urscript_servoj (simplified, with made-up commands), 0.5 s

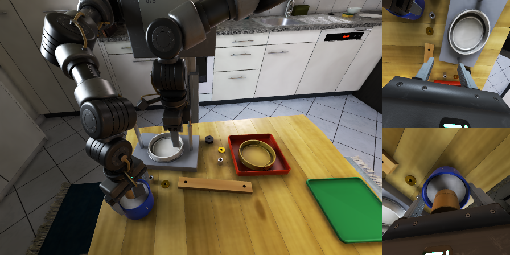R joints 87 -4 -128 48 -59 23 88, 622 -93 831, 0 1 -100, 87 -49 0, 99. L joints 103 3 -115 96 -64 11 89, 478 38 939, -1 0 -100, -100 7 1, 58. Torso joints 753. Base. Camera 871 104 1324, -75 -4 -66, -3 100 -3
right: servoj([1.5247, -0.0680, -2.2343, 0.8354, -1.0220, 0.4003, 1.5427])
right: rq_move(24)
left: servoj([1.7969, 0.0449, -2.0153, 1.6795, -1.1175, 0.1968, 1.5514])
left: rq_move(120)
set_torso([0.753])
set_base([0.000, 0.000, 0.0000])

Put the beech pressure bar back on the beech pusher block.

right: servoj([1.6720, 0.0500, -2.0742, 1.2284, -1.1284, 0.2704, 1.7257])
right: rq_move(51)
left: servoj([1.7048, 0.1795, -2.1586, 1.4868, -1.0250, 0.1889, 1.2437])
